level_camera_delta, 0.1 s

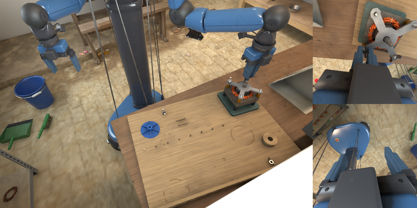R -415 479 586, 0 100 0, -100 0 -3, 94. L 341 511 535, 0 100 0, -94 -1 -35, 13. Base. Camera 635, -5 79 62, 100 6 0

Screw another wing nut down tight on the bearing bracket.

R500500500 L500500500500506500497 B500500500
